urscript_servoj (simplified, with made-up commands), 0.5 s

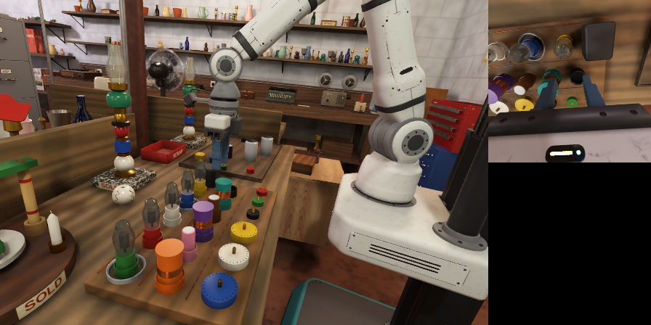R joints -30 19 116 0 45 20, 452 231 121, 0 0 -100, 18 -98 0, 42. Torso joints 384. Camera 167 747 340, 37 -86 -35, -90 -42 9
servoj([-0.5295, 0.3347, 2.0230, 0.0071, 0.7856, 0.3409])
rq_move(158)
set_torso([0.384])

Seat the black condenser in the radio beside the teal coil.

servoj([-0.2606, 0.3598, 2.0238, -0.0019, 0.7610, 0.0781])
